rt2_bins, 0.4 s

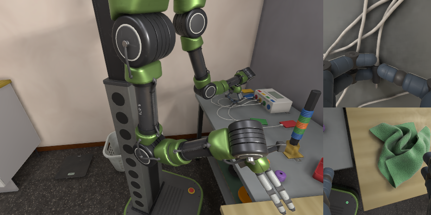R 448 -215 173, 55 1 -84, 33 -92 20, 126, tips 0 -75 146, 12 74 147, -12 74 147. L 335 592 7, 6 -3 -100, -93 36 -7, 2, tips 0 9 125, 12 -9 130, -12 -11 131. Base. Camera 297 -621 639, -35 79 -50, 92 38 -5

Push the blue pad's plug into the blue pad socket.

0 128 128 128 128 128 128 0 128 128 128 128 128 128 128 128 128 170 109 152 124 125 76 255 128 128 128 128 128 128 128 128 128 128 128 128
